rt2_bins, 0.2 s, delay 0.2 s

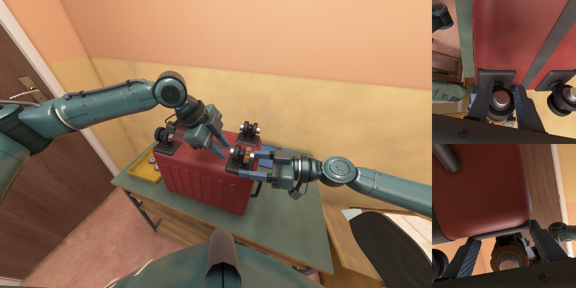R 401 -75 273, 30 92 -23, -95 31 -1, 68. L 421 -8 309, 7 -54 -84, 91 -30 27, 30. Base. Head 2 41. Camera 114 4 591, 76 2 -65, 3 -100 0

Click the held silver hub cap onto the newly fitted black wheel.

0 128 128 128 128 128 128 121 126 123 128 128 128 128 184 128 128 128 128 128
